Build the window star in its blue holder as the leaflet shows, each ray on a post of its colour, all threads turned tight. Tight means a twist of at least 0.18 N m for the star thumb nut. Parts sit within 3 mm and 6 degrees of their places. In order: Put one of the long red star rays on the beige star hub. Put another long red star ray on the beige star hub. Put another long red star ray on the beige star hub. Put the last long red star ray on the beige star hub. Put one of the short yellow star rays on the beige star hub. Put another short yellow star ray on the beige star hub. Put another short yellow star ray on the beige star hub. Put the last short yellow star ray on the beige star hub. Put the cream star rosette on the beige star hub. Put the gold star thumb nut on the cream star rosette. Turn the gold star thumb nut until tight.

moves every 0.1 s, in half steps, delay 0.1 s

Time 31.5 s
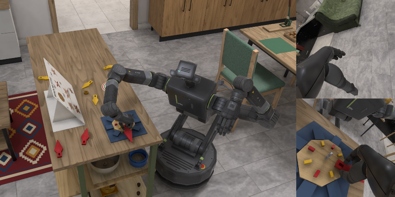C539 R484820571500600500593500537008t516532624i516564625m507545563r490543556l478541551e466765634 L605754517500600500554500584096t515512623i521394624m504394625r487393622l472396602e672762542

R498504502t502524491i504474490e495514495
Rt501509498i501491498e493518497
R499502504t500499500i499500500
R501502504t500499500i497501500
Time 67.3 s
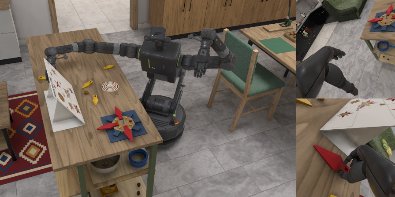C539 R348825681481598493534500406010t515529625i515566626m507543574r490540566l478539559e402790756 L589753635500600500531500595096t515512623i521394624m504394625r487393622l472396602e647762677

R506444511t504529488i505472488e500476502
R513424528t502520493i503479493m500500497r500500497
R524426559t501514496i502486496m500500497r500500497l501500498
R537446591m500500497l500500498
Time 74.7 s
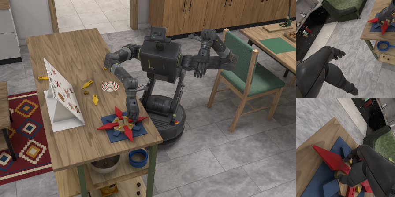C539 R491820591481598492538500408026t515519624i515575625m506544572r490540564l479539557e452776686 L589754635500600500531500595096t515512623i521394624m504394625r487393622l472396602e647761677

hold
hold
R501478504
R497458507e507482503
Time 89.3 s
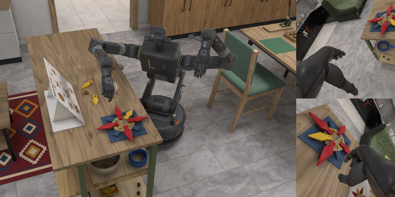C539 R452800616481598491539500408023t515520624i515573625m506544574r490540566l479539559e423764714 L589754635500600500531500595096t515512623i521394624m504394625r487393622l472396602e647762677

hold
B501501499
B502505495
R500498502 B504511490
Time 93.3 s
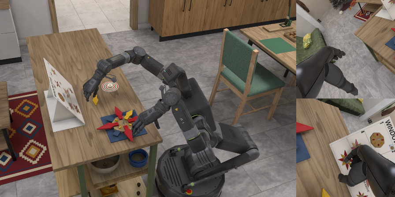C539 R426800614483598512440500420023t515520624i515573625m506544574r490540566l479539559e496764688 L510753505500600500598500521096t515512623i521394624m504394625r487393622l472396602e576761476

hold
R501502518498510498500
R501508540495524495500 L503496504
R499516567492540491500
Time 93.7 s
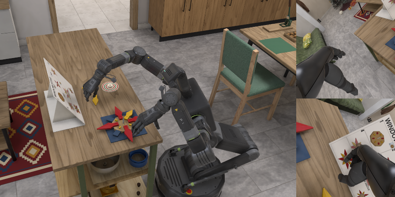C539 R426800615484598512437500422023t515520624i515573625m506544574r490540566l479539559e496764689 L510754505500600500598500521096t515512623i521394624m504394625r487393622l472396602e576762476

R498522585490552489500
R497530604486564490500e530504556
R496534612484570490500
R497540606484564490500
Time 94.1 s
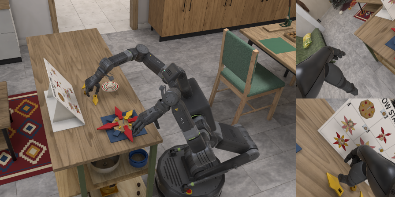C539 R426806633495600508413499451023t515520624i515573625m506544574r490540566l479539559e501765698 L510753505500600500598500521096t515512623i521394624m504394625r487393622l472396602e576761476

R498542587487554494500
R501546557491536497500
R502540526496518499500
R501526508
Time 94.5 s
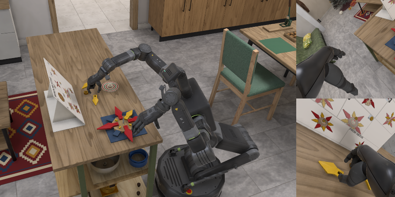C539 R426815647500600500402500481023t515520624i515573625m506544574r490540566l479539559e506769708 L510753505500600500598500521096t515512623i521394624m504394625r487393622l472396602e576761476

hold
hold
hold
R504510501e500500500
R506524501e501506504
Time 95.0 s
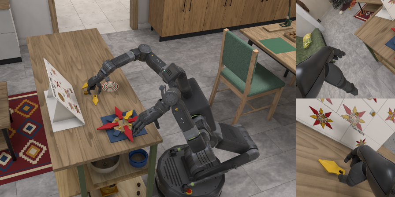C539 R426817648500600500402500483023t515520624i515573625m506544574r490540566l479539559e506771709 L510753505500600500598500521096t515512623i521394624m504394625r487393622l472396602e576761476

R506534501e498508502
R504534501t500503500i499498500
R502528502t500505500i499496500
R500518500
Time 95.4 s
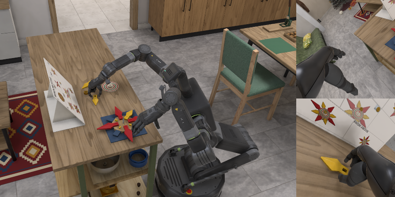C539 R427823648500600500402500483023t515521624i515573625m506544574r490540566l479539559e506772709 L510753505500600500598500521096t515512623i521394624m504394625r487393622l472396602e576761476

R502508500t500504500i500495500
Rt500504500i500495500
Ri500495500
Rt500504500i500494500
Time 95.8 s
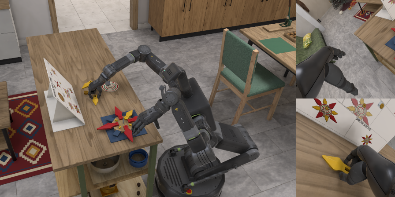C539 R427825648500600500402500482015t515526624i515569626m506544574r490540566l479539559e506773710 L510753505500600500598500521096t515512623i521394624m504394625r487393622l472396602e576761476

Rt500504500i500494500
Rt500504500i501494500
Rt500506499i501492498
R502488502t502519494i504480493m500500497r500501498l500501498
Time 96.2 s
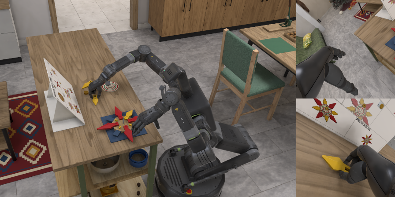C539 R426825648500600500402500483011t515529625i515565626m506544574r490540566l479539559e506773710 L510753505500600500598500521096t515512623i521394624m504394625r487393622l472396602e576761476

R502468500t504531487i506469485r500500497l501500497
R509442490498496500500t504534485i506468484m500500497l501501497
R524420476498490500500t504535484i506466483m500500497r500500497l501501497e507468491
R549422453500480500500i506467484m500500497r500500497
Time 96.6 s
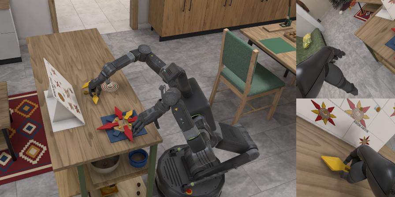C539 R427820647500600500402500482008t515530624i515563625m506544571r490540563l479539557e506772709 L510753505500600500598500521096t515512623i521394624m504394625r487393622l472396602e576761476

R573438427500470500500m500500497l500500498
R589462410500462500500m500500497r500500497l500500498
R596478405500458500500e498482486
R597484403500458500500m500500497r500501497l500501498e492480477
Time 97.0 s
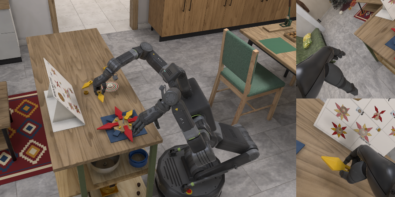C539 R439808635500600500407500465008t515531624i516563626m506544568r490540560l479540554e508766708 L510753505500600500598500521096t515512623i521394624m504394625r487393622l472396602e576761476

R599484403500458500500e490480473
R597486403500458498500m500500497r500501498l500501498e484482466
R597486403500458498500e483478460
R596486403500458498500e480478453
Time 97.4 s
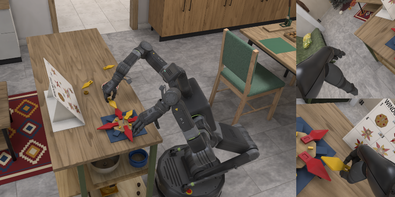C539 R458806615500600500420500439008t515531624i516563626m506544565r490541558l478541552e506762703 L510753505500600500598500521096t515512623i521394624m504394625r487393622l472396602e576761476

R596484405498458500500t505534485m500501499r500501499e479478447
R598488405498458500500e478480441
R598492405498458500500e477480433
R589512412500462498500r499501499e472492432
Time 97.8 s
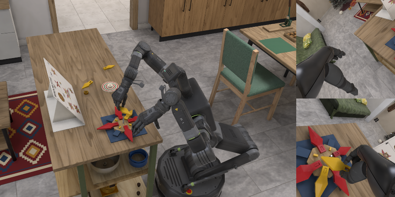C539 R476803595499600500441500419008t515531624i516563626m506545563r490542556l478541551e502757693 L510753505500600500598500521096t515512623i521394624m504394625r487393622l472396602e576761476

R573538427500468498500e473500437
R551558451500478498500
R526560475
R509542494498496500500
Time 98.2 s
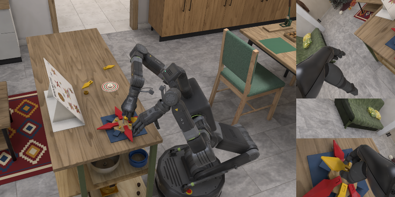C539 R491810580500600501460501408008t515531624i516563626m506545563r490543556l478541551e497756681 L510754505500600500598500521096t515512623i521394624m504394625r487393622l472396602e576761476

R502520502
R501504504498500500500
Rt506534484
hold
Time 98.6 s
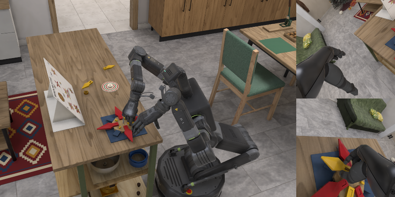C539 R492815579500600500462500407008t515531624i516563626m506545563r490543556l478541551e496759680 L510753505500600500598500521096t515512623i521394624m504394625r487393622l472396602e576761476

hold
hold
hold
R500498502
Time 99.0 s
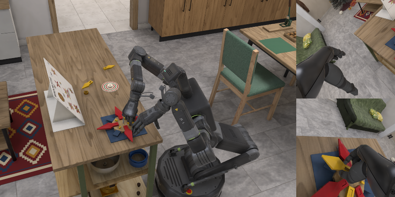C539 R492816579500600500462500408008t517531624i516563626m506545563r490543556l478541551e496759680 L510753505500600500598500521096t515512623i521394624m504394625r487393622l472396602e576761476

hold
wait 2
R501502504500502500500
R503508504500504500500
R503512504
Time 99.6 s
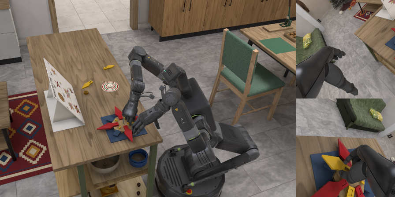C539 R491816579500600500461500408008t517531624i516563626m506545563r490543556l478541551e496759680 L510753505500600500598500521096t515512623i521394624m504394625r487393622l472396602e576761476

R502510502
R500510502
R500512502
hold
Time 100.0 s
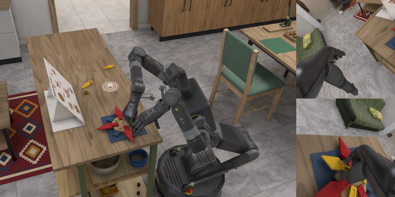C539 R491818579500600500460500408008t517531624i516563625m506545563r490543556l478541551e495759680 L510753505500600500598500521096t515512623i521394624m504394625r487393622l472396602e576761476

hold
hold
hold
R500502502500498500500
R500506502500496500500t502526490i504474489
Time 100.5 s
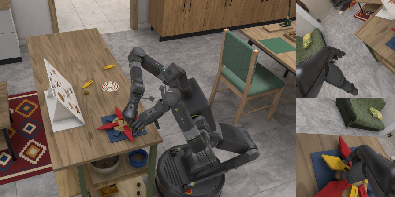C539 R491820579500600500460500408008t517531624i516563626m506545563r490543556l478541551e495760680 L510753505500600500598500521096t515512623i521394624m504394625r487393622l472396602e576761476

R500506502t500509497i501491497
Rt500499500i500501500
R500500502t500499500
Rt500499500i500502500
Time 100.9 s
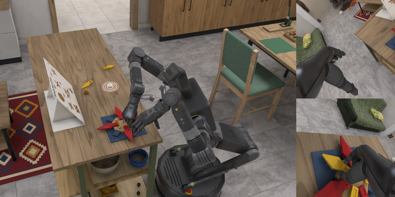C539 R491821579500600500462500408011t517529624i516564626m506545563r490543556l478541551e494761680 L510753505500600500598500521096t515512623i521394624m504394625r487393622l472396602e576761476

Rt500499500i500502500
Rt500495500i500506500m500500502r500499501l500499501
Rt499494500i500508500m500499505r501497503l501498503
Rt498494500i499509500m500498507r500498506l501498505
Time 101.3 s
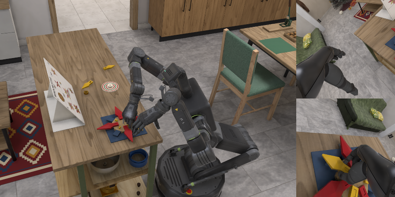C539 R491821579500600500462500408015t517526624i516567625m506545564r490542556l478541551e494761680 L510753505500600500598500521096t515512623i521394624m504394625r487393622l472396602e576761476

R502496502t497496500i499507500m500499508r500499504
R502478502m500500506r500500503e506488501
R501452504t498497500i499506500r500500502l500500502e513478506
R490422516500506502500t500499500i500500501m500500502r500500502
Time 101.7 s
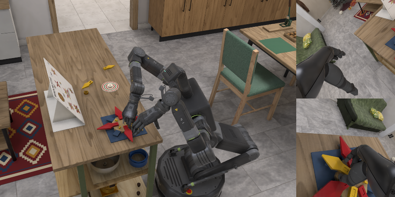C539 R491818579500600500462500408023t515521624i515575625m506543573r490540562l479539556e495760680 L510754505500600500598500521096t515512623i521394624m504394625r487393622l472396602e576761476

R477410532500514500500i500498500r500500502l500500502
R456426562500528500500r500500502
R434452590498540500500r500500502l500500502e534496569
R422482606500550500500r500500502e535506577
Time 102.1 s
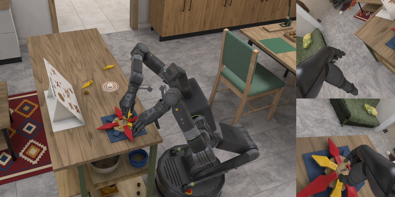C539 R485804587500600500450500413024t515520624i515574625m506543574r490540564l478539558e499756686 L511753505500600500598500521096t515512623i521394624m504394625r487393622l472396602e576761476

R419498611500552500500e532514572
R421508608502550500500e519536564
R419506609500550502500e516542558
R419508611500552500500e519536552
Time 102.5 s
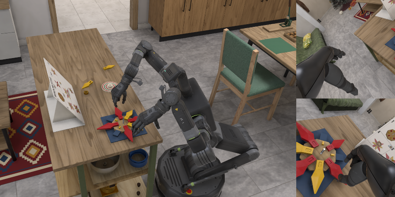C539 R469803609500600500424500435023t515520624i515574625m506543574r490540566l478539559e506759701 L510753505500600500598500521096t515512623i521394624m504394625r487393622l472396602e576761476

R419506609500552502500e521522539
R419506609502552502500e520518535
R420508606502550502500e514518526
R419508609502552500500e511514520
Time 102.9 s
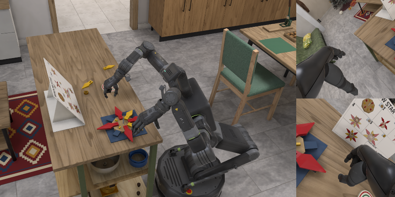C539 R453805630500600500406500466023t515520624i515574625m506543574r490540566l478539559e510765710 L510753505500600500598500521096t515512623i521394624m504394625r487393622l472396602e576761476

R418508607502550500500e506512513
R419506609500552502500e501512508
R421508608500552502500e496512503
R419506609500552502500e491504493
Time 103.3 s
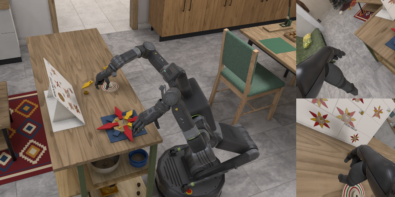C539 R438807652500600499400500500023t515520624i515574625m506543574r490540566l478539559e512768714 L510753505500600500598500521096t515512623i521394624m504394625r487393622l472396602e576761476

R419506609502550500500
R420506606502550500500
R422510602502550502500
R425516596502548502500e470502466
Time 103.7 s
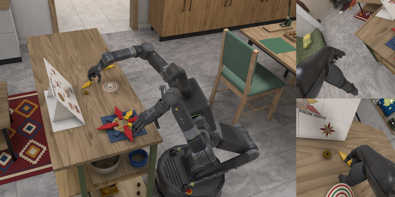C539 R422809674501600499406501534023t515520624i515574625m506543574r490540566l478539559e510769712 L510753505500600500598500521096t515512623i521394624m504394625r487393622l472396602e576761476

R435524584502540502500
R457532556500526502500
R478536528500514502500
R495524507
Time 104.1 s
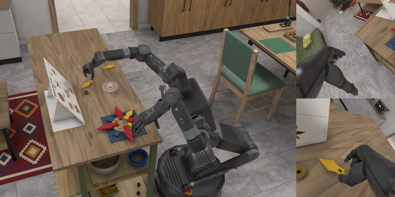C539 R411815688501600499417501556023t515520624i515574625m506543574r490540566l478539559e505771707 L510753505500600500598500521096t515512623i521394624m504394625r487393622l472396602e576761476

hold
hold
hold
hold
hold
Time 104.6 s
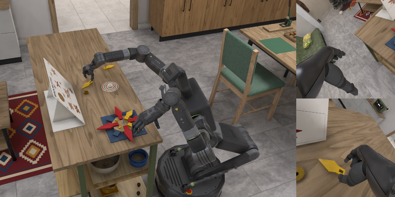C539 R410817689500600500417500556023t515520624i515574625m506543574r490540566l478539559e504772707 L510753505500600500598500521096t515512623i521394624m504394625r487393622l472396602e576761476

R502498498
hold
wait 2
R502510500
R502524500
